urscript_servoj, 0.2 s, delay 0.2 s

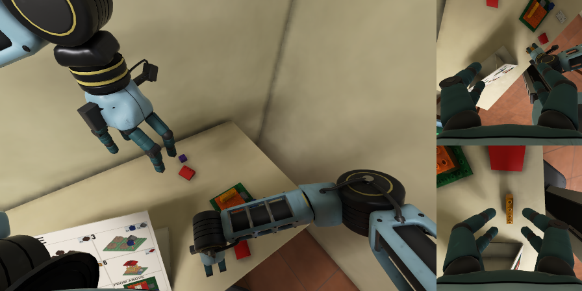R joints 71 0 -113 107 -116 75 84, 233 66 87, 0 0 -100, -87 -49 0, 41, tips 19 -29 131, 19 29 131, -19 29 131, -19 -28 131. L joints 121 66 -83 132 124 -107 152, 302 211 454, 0 0 -100, -17 -99 0, 89, tips 19 53 131, 19 -52 131, -19 -52 131, -19 52 131. Torso joints 750. Base. Head 14 49. Camera 129 21 707, 64 16 -75, 24 -97 0
servoj([1.2351, 0.0038, -1.9684, 1.8640, -2.0255, 1.3141, 1.4731]) # right
rq_move(161) # right
set_thumb([0.019, -0.029, 0.131]) # right
set_index([0.019, 0.029, 0.131]) # right
set_middle([-0.019, 0.029, 0.131]) # right
set_ring([-0.019, -0.028, 0.131]) # right
servoj([2.1146, 1.1477, -1.4495, 2.2956, 2.1635, -1.8590, 2.6554]) # left
rq_move(52) # left
set_thumb([0.019, 0.053, 0.131]) # left
set_index([0.019, -0.052, 0.131]) # left
set_middle([-0.019, -0.052, 0.131]) # left
set_ring([-0.019, 0.052, 0.131]) # left
set_torso([0.750])
set_base([0.000, 0.000, 0.0000])
set_head([0.2432, 0.8469])

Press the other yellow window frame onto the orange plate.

servoj([1.1671, -0.0165, -2.0325, 1.7701, -2.0871, 1.2490, 1.4530]) # right
rq_move(198) # right
set_thumb([0.019, -0.020, 0.131]) # right
set_index([0.019, 0.020, 0.131]) # right
set_middle([-0.019, 0.020, 0.131]) # right
set_ring([-0.019, -0.018, 0.131]) # right
set_thumb([0.019, 0.052, 0.131]) # left
set_index([0.019, -0.053, 0.131]) # left
set_middle([-0.019, -0.053, 0.131]) # left
set_ring([-0.019, 0.053, 0.131]) # left
set_base([0.000, 0.000, -0.0003])
